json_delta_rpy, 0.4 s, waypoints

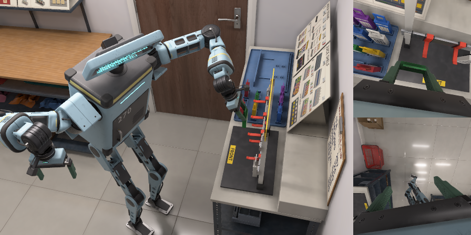R 220 -508 435, 0 -1 -100, -82 -57 1, 110. L 525 338 168, 48 18 -86, 34 -94 -1, 58. Base. Camera 1097 -832 1448, -47 54 -70, 81 58 -10

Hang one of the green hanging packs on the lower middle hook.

{"right": {"position": {"x": -0.1, "y": -0.1, "z": -0.2}, "rotation": {"roll": 0.1, "pitch": 0.0, "yaw": 0.0}}, "left": {"position": {"x": 35.4, "y": -117.6, "z": -41.5}, "rotation": {"roll": -0.1, "pitch": -0.1, "yaw": -0.1}, "grip": 0.50}}
